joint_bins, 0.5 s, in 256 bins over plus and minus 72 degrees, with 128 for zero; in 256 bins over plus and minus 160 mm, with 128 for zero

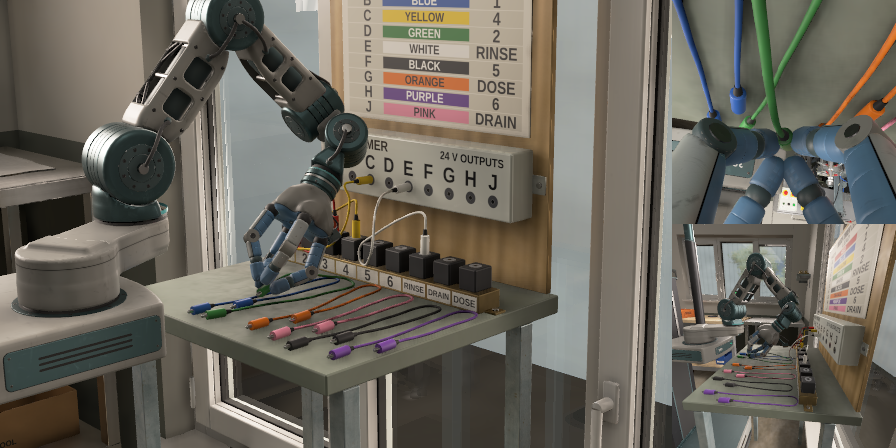R joints -26 37 31 114 43 73 72, 357 -63 57, -70 -6 -71, -34 -85 41, 9, tips 0 -17 157, 20 0 157, 0 11 154, -11 0 154. Torso joints 576. Base. Camera -643 -1367 523, 64 73 -23, 75 -66 -2

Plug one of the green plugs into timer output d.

134 126 92 135 108 128 84 0 128 133 125 120 128 123 128 120 123 135 128 123 128 128 128 128
